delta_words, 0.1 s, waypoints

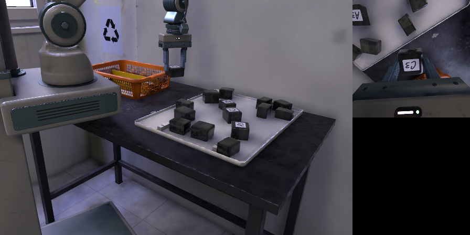R 0 228 1041, 1 100 -1, -91 0 -42, 54. Base. Camera 379, 1 38 92, 100 -3 0

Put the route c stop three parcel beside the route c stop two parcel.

R left 107 up 1 away 71 cw 24 close 6 B500500500
